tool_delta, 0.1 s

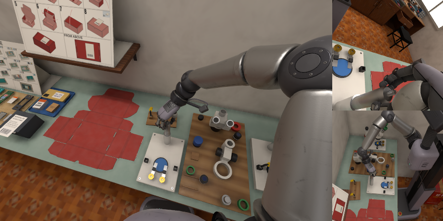R 4 484 283, 0 100 1, -87 0 -50, 23, tips 12 21 105, 20 57 105, 5 58 105, -9 34 55. Base. Camera 681, 0 81 59, 100 0 0

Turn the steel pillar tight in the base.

R501501500500501444496t500499500i500495500m500495500r500500500 B500500500
